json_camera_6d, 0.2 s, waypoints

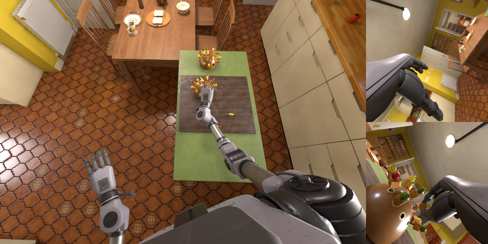R 176 -231 842, 46 -56 69, -26 -82 -50, 0, tips 14 36 124, 21 59 125, 5 45 63, -12 43 56, -28 41 51. L -355 186 549, -63 -27 73, -1 94 34, 96, tips 15 12 123, 26 -105 124, 5 -106 125, -16 -106 122, -40 -102 103. Base. Camera 840, 0 -31 -95
{"right": {"position": [0.176, -0.231, 0.842], "rotation": [-0.849, -0.053, 0.526, -0.259, -0.825, -0.502], "gripper": 0.000, "thumb": [0.014, 0.036, 0.124], "index": [0.021, 0.059, 0.125], "middle": [0.005, 0.045, 0.063], "ring": [-0.012, 0.043, 0.056], "little": [-0.028, 0.041, 0.051]}, "left": {"position": [-0.355, 0.186, 0.549], "rotation": [0.776, -0.209, 0.595, -0.009, 0.940, 0.342], "gripper": 0.096, "thumb": [0.015, 0.012, 0.123], "index": [0.026, -0.105, 0.124], "middle": [0.005, -0.106, 0.125], "ring": [-0.016, -0.106, 0.122], "little": [-0.040, -0.102, 0.103]}, "base": [0.000, 0.000, 0.000]}

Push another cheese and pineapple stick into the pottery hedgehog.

{"right": {"position": [0.174, -0.229, 0.852], "rotation": [-0.849, -0.050, 0.525, -0.260, -0.827, -0.499], "gripper": 0.000, "thumb": [0.022, 0.061, 0.113], "index": [0.019, 0.033, 0.112], "middle": [0.005, 0.045, 0.063], "ring": [-0.012, 0.043, 0.056], "little": [-0.028, 0.041, 0.051]}, "left": {"position": [-0.355, 0.186, 0.549], "rotation": [0.776, -0.209, 0.595, -0.009, 0.940, 0.342], "gripper": 0.096, "thumb": [0.015, 0.012, 0.123], "index": [0.026, -0.105, 0.124], "middle": [0.005, -0.106, 0.125], "ring": [-0.016, -0.106, 0.122], "little": [-0.040, -0.102, 0.103]}, "base": [0.000, 0.000, 0.000]}
